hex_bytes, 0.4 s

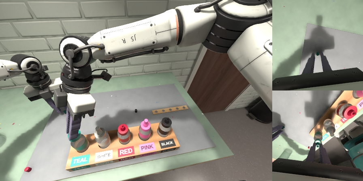R -205 329 151, -33 90 -29, 65 0 -76, 16. L -381 445 328, 0 100 0, 86 0 50, 25. Base. Camera 489, 0 69 72, 100 0 0

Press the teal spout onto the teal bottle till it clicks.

7E07FE84D8198BA7F4FFF7FF80E8D7800800800CDF800800800
